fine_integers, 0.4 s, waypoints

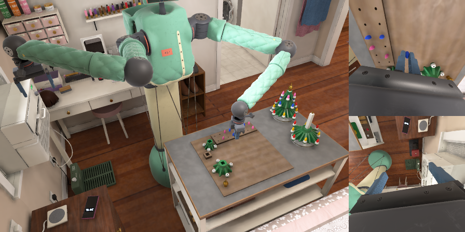R 291 -752 1393, 0 0 -100, 0 -100 0, 110. L 641 125 903, -1 0 -100, 92 -38 -1, 10. Base. Camera 1425 -606 1977, -70 31 -65, 47 88 -9
29112,-75231,139271,-31398,-6,50,11000,64137,12525,90279,-26070,-17420,102,1033,0,0,0

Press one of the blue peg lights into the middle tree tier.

29031,-75304,139253,-31408,-3,33,11000,72947,2589,90336,-25204,-18704,-27,17,-3,-2,-5
